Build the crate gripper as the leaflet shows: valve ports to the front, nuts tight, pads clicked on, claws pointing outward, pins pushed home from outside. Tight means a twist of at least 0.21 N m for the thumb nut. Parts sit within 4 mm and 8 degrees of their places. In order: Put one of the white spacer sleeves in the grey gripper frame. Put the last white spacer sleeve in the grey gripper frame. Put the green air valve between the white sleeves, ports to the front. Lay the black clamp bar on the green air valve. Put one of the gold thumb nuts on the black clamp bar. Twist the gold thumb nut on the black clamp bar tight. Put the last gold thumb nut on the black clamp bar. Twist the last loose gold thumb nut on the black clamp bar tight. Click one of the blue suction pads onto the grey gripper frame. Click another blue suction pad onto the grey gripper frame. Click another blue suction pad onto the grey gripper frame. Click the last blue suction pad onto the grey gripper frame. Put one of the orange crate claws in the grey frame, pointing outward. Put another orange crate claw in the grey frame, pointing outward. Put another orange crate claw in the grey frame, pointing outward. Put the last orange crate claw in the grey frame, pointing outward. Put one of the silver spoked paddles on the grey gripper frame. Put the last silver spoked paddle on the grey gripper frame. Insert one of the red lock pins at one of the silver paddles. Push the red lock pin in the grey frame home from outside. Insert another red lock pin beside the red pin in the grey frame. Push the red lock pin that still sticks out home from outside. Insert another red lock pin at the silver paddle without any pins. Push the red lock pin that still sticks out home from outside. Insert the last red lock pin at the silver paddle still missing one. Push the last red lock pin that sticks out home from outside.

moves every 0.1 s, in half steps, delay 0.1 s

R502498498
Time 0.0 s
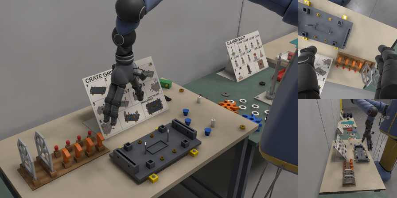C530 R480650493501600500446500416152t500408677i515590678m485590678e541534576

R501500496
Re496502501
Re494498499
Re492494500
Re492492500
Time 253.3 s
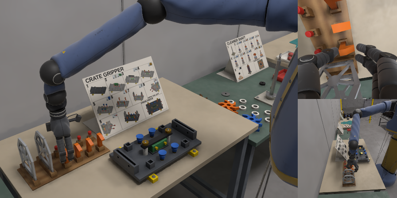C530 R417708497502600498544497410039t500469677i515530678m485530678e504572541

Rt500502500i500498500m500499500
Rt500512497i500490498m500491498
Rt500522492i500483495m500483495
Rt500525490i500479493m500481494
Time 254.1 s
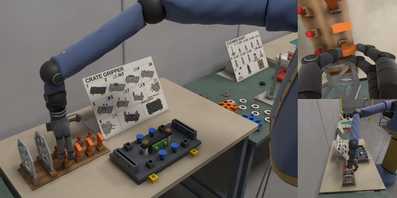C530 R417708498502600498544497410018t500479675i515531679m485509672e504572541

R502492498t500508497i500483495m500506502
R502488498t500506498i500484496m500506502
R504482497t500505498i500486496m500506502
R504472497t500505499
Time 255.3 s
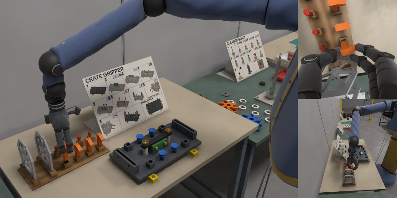C530 R417700497502600498544497410025t500475676i515528679m485517676e505566543

R505468497t500505499m500502501
R512438498t500506498i500489497m500501500
R532412496t500508498i500488497m500499500
R558404494
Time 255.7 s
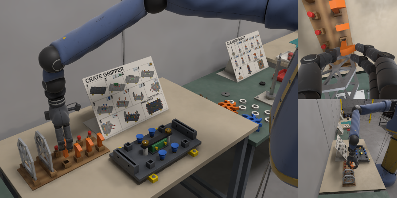C530 R418694497501600498544498410027t500474677i515528678m485519677e506562546

R588422492e538450564
R613448491i500489497e545464572
R625474491497502496500t500507498m500501500e547482570
R630492488t500506498i500490497
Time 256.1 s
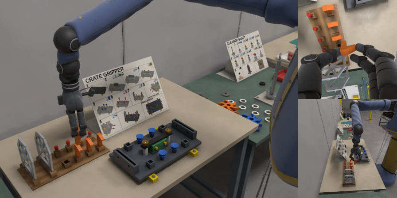C530 R435678496500600498544498410026t500475677i515528679m485518676e514550560

R630498488
R632498487497500496500m500501500
R633498489i500489497e546504554
R633500489t500507498i500488497e542502546
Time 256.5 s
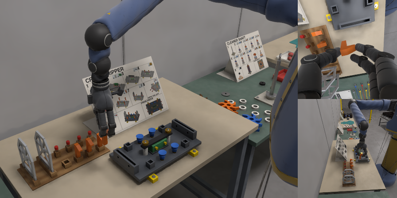C530 R462676494501600497544497410026t500475677i515528679m485519677e525550574

R630500488499502496500m500499500e542508546
R630508488499502494500e539518543
R614532491e532532536
R592558491499500496500e522548526
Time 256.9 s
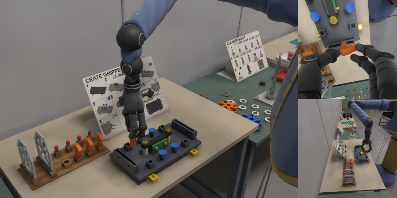C530 R490677492502600496542496410026t500475677i515528679m485519677e534551584

R558568492e511554516
R525558495i500490497e503542505
R509536496e500524500
hold
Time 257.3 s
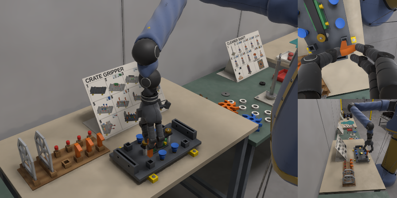C530 R503689491503600495542494410026t500475677i515528679m485518677e536560586

Rt500506498m500501500
hold
R502498498
R501506496i500489497
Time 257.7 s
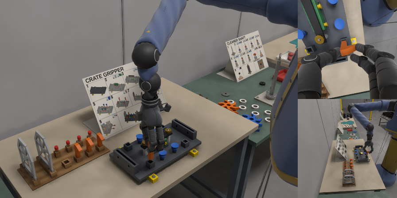C530 R504691491503600495542494410026t500474677i515528678m485519677e536561586

R501514496500500502500t500507498i500488497m500499500
R501516496t500508498
R502512498
R504508497
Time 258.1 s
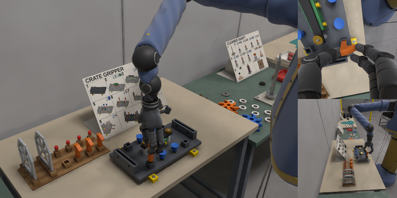C530 R503694490503600495542495410026t500474677i515528678m485519677e535563585

R504506497t500507498i500489497
R502504498t500506498i500490497m500501500
hold
Rt500505498
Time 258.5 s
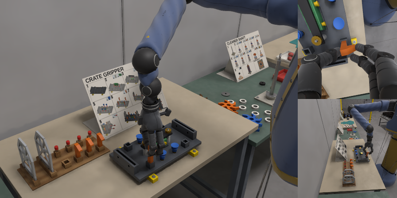C530 R504696490502600495542495410026t500474677i515528679m485518676e535564585

Rm500501500
R502500498t500507498i500489497
R504516497t500509498i500488497m500499500
R504530497t500510497m500498499
R502524498i500487496
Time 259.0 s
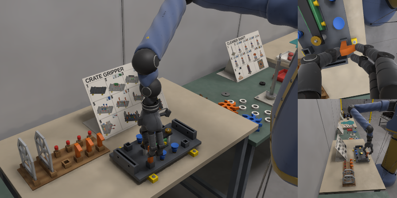C530 R504697490503600495542495410027t500474677i515528678m485519677e535565585

Rt500508498i500488497
hold
hold
Rt500505498i500491497
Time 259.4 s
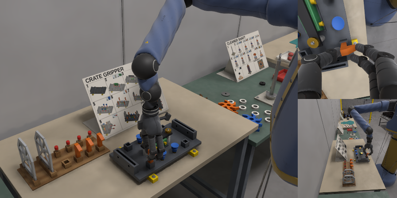C530 R504701490503600495542495410025t500475677i515528679m485518676e535568585

Rt500502499i500497499
Rt500499500i500501500m500501500
Rt500498500i500502500m500503500
Rt500497500i500503500m500504500
Rt500496500i500504500m500505500
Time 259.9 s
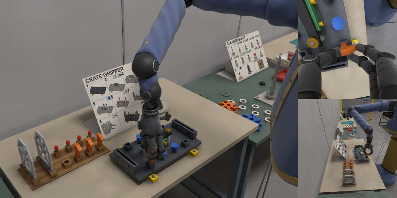C530 R504701490502600495542495410028t500473677i515530679m485518676e535568585

Rt500493500i500505500m500510502
Ri500502500m500510502
Ri500500499m500508502
Rt500499500m500505501
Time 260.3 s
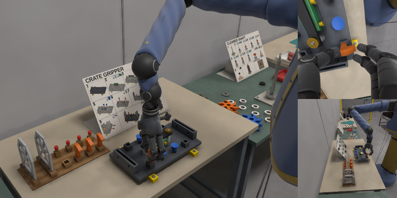C530 R504701490503600495542495410041t500467677i515534679m485527677e535568585

hold
Ri500499500
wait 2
R502472498t500499500i500501500m500502500
R500446498e505464505
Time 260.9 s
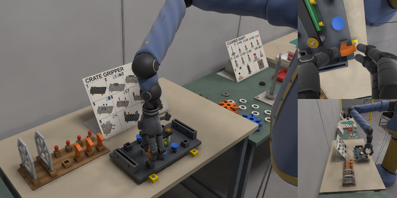C530 R504701490503600495542495410044t500466677i515533678m485532678e535568585

R496426499e506446507
R489418498
R456420505
R421430514502498500500
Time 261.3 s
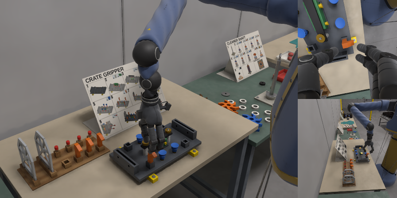C530 R502687491502600495542495410046t500465677i515534678m485534678e536558586

R392462520e482466481
R378490521
R372506522502500502500
R372508522503498504500e464506463
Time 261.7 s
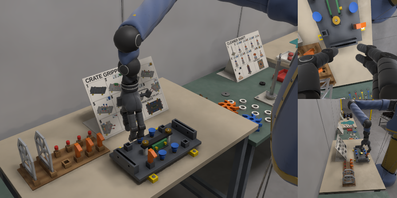C530 R482678495503600496543495410046t500465677i515534678m485534678e532551582

R374508524e461506457
R374506524503500504500e457506450
R376510521503500504500e454512444
R378516521503498504500e453518440
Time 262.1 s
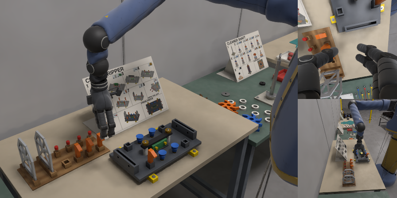C530 R454681501503600497544496410046t500465677i515534678m485534678e524551572

R392540520e452530436
R415564515503500504500e458548443
R449570508
R480564502
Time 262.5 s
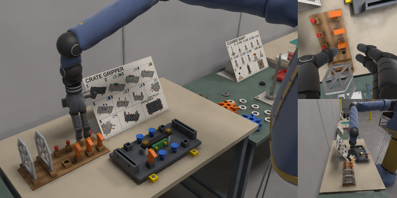C530 R431689506502600497545497411046t500465677i515534678m485534678e514557559

R496534501
R504512499
hold
hold
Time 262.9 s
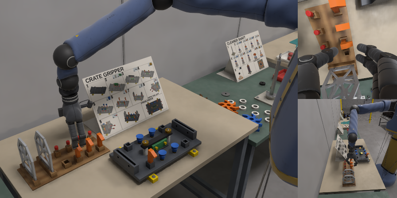C530 R428698507501600498545498411046t500465677i515534678m485534678e512563557

hold
hold
hold
R502498498
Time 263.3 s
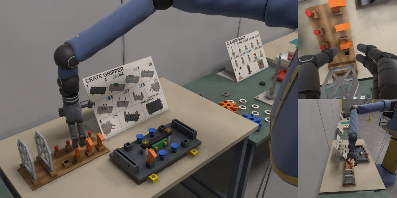C530 R428698507501600498545498411046t500465677i515534678m485534678e512563557

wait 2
R501510496
R499524496
R500532498500500498500
R500530498
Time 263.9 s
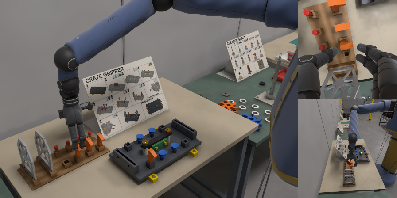C530 R428701506501600498545498411046t500465677i515534678m485534678e512565556

R502528498
R502526498
hold
R501502496
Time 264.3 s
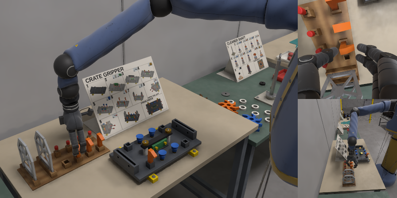C530 R428708507502600498545497411046t500465677i515534678m485534678e511570554

hold
hold
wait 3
R502496500
hold
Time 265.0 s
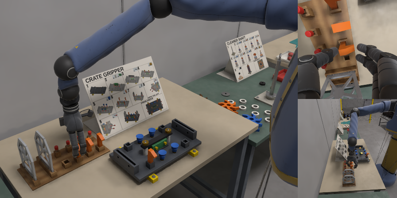C530 R428708506502600498545497411046t500465677i515534678m485534678e511570554

R502496498
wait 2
Rt500509500i500492500m500492500
Rt500504499i500498500m500498500
Rt500512497i500492498m500491498
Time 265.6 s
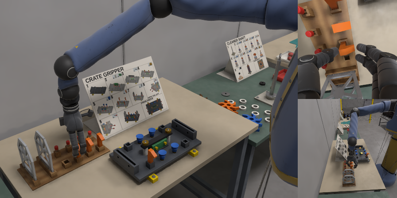C530 R428708507502600498545497411039t500469677i515531678m485531678e511570554

Rt500505500i500495500m500495500
Ri500496500
Rt500497501i500501501m500497501
Rt500506498i500495499m500497499
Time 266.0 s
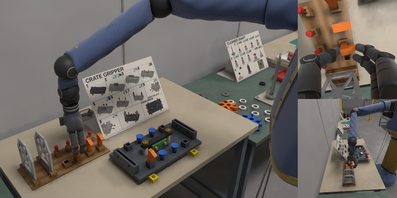C530 R428708507502600498545497411031t500473677i515529678m485525678e511570554

Rt500516494i500488496m500490496
Rt500523491i500482494m500486494
R502494498t500519492m500488496
R502490498t500516494i500479493
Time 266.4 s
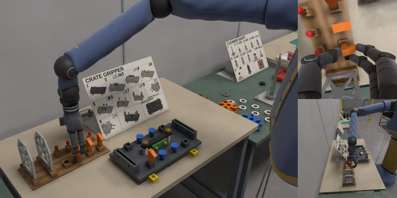C530 R428708507502600498545497411021t500478675i515531678m485514674e511570554

R502484498t500513496i500478494m500498501
R504476497t500511496i500481495m500501501
R502470498t500510497i500482495m500503501
R502468498t500509497i500484496m500504501
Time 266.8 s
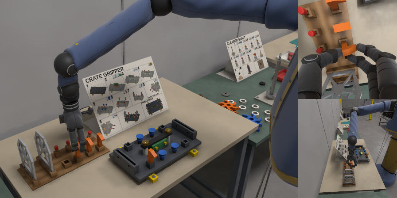C530 R428705507501600498545497411020t500479675i515531679m485511674e511568555

R502468498t500507498i500485496m500504501
R502476498t500506498m500503501
R502486498i500484496m500503501
hold
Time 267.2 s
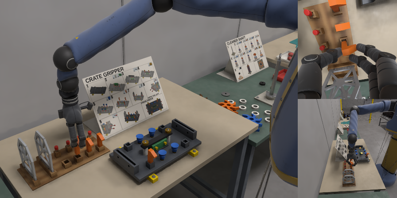C530 R428700507501600498545497411023t500478675i515531679m485515675e512565556

Ri500484496m500501501
Rt500508498
R504482497e495488495
R507452496
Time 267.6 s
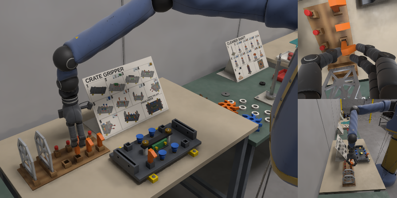C530 R428699507502600498545497411024t500476676i515530678m485517676e512565556

R520422500i500487497
R544404505t500508498i500488497
R574410513500500498500t500507498i500489497m500501500
R601436516t500506498i500489497m500502500e556462572
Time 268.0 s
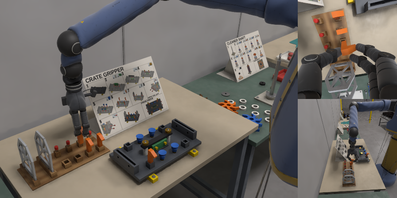C530 R434683508501600498545498411024t500476676i515530679m485517676e516555562

R621464520497502496500t500505498i500490497e565476579
R626484519497502495500t500504499m500502501e567492576
R631496520i500489497e568500572
R630500518t500507498i500489497e569502568
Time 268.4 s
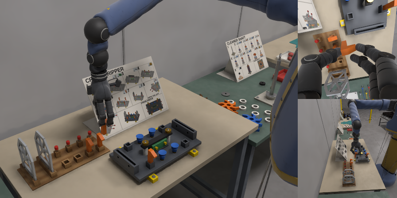C530 R459676512502600497544496410026t500475677i515529678m485519676e530548579

R631498520499500496500m500499499e576504570
R633498520497502495500t500508497i500489497m500498499e576506564
R633498520m500499500
R633500520
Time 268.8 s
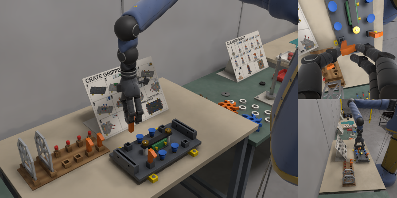C530 R487676516503600496543495410025t500476677i515529678m485518676e546548594

R633498520499500494500e585508558
R631500520e587508554
R628500519497500496500e594508552
R630500518497500496500e600510551
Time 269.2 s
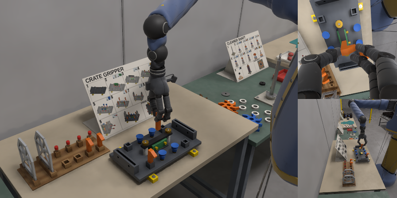C530 R514676521504600495543493410025t500476676i515529678m485518677e564549605

R622516518499502496500e590522543
R605546515499502496500e577538535
R574564511
R538564505
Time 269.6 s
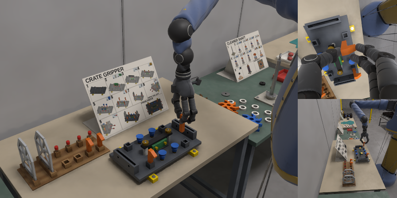C530 R538682524506600493542491410025t500476676i515529678m485518677e582554614

R514548499
R504522497
hold
R504496497500500500500
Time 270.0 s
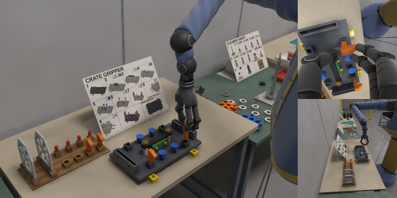C530 R541691525506600493542491410025t500476676i515529678m485518677e584561615

hold
R503500495502500502500
R502508491503500505500
R502514491503500505500
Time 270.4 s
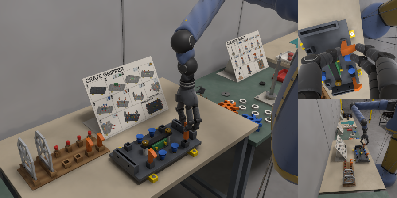C530 R542691525506600494542492410025t500476676i515529678m485518677e584561615

R503512493
R502510498502500502500
R502508498
R502506498
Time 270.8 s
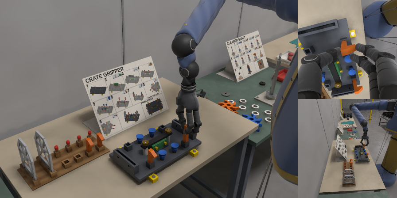C530 R542695524504600495542494409025t500476676i515529678m485518677e583563614

hold
hold
hold
R501516496e500506500
R501532496
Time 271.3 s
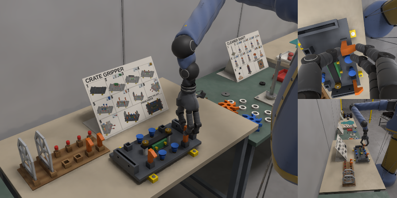C530 R542695524503600495542494409025t500476676i515529678m485518677e582564614

R502524498
R502506498
hold
hold
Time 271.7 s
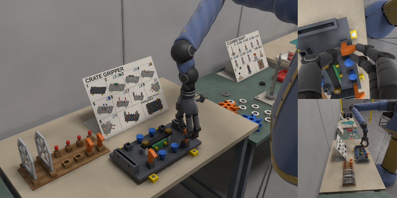C530 R542700524504600495542494409025t500476676i515529678m485518677e581566614

Rt500505499i500491498
Rt500502500i500497500
Rt500499500i500501500m500501500
Rt500498500i500502500m500503500
